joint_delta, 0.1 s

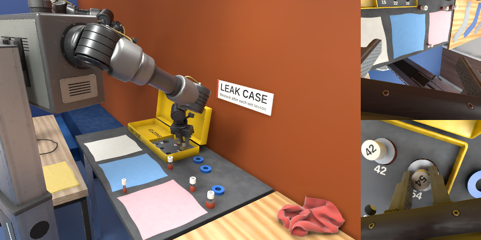R joints 59 19 -84 70 -54 -36 115, 612 -142 859, 34 6 -94, 18 -98 0, 24. L joints 117 40 -117 95 -44 48 131, 536 176 1256, -16 -63 -76, -47 -63 62, 110. Torso joints 891. Base. Camera -350 -877 1427, 74 59 -34, 63 -78 1

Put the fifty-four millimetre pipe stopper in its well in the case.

R500499500498500501499522 B500500500
